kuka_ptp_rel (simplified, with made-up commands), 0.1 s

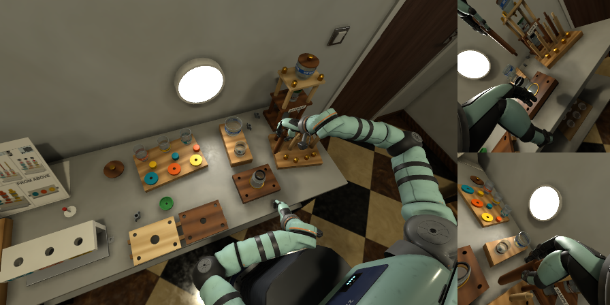R joints 62 67 -42 113 88 -97 82, 525 -241 309, 1 -1 -100, 100 4 1, 14, tips 13 25 104, 21 50 105, 5 53 104. L joints 61 14 -77 117 61 -118 120, 316 -93 143, 0 0 -100, -91 42 0, 60, tips 12 -3 105, 20 -75 105, 6 -76 106. Torso joints 285. Base. Camera 306 228 965, 36 -34 -87, -58 -81 7

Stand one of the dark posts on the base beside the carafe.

R: PTP_REL {A1 -2.97, A2 -1.13, A3 -0.51, A4 -0.14, A5 -3.91, A6 3.10, A7 -1.44}
R: GRIP(0.2)
L: GRIP(60.7)
